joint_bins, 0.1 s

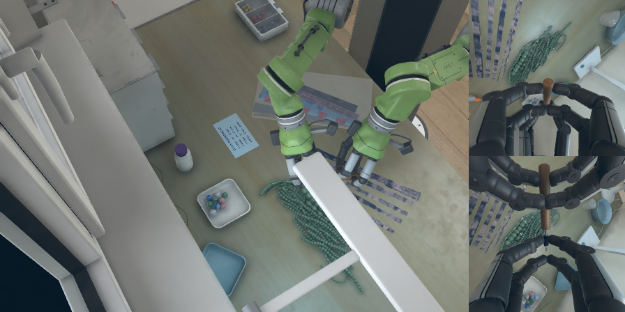R joints 11 -30 65 76 60 -109 19, 517 -177 195, 40 35 -84, 89 7 45, 4, tips 18 -11 146, 18 9 147, -18 6 146, -18 -6 146. L joints -36 -16 58 73 31 -101 -112, 500 -100 215, 43 -29 -86, 90 8 42, 9, tips 18 14 131, 18 -12 131, -18 -6 129, -18 6 129. Torso joints 762. Camera 1046 -162 1259, -45 -16 -88, -25 97 -4

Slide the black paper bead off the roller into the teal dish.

128 128 128 128 128 128 128 1 128 128 128 128 128 128 128 128 128 128 128 128 128 128 128 128 128 128 128 0 128 128 128 128 128 128 128 128 128 128 128 128 128
